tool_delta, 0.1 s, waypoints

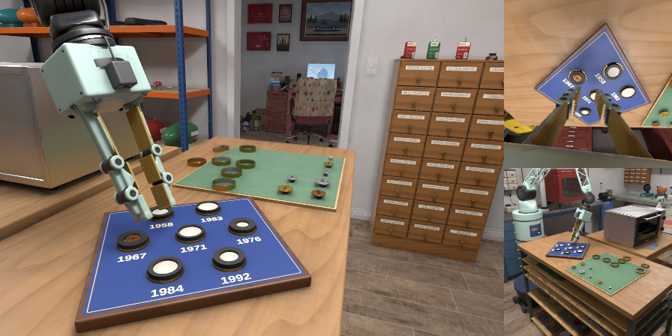R -158 212 468, 38 90 -20, 49 -1 87, 39. Base. Camera 1155, 1 31 95, 100 -2 0

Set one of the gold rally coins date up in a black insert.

R485587512509513522500 B500501500
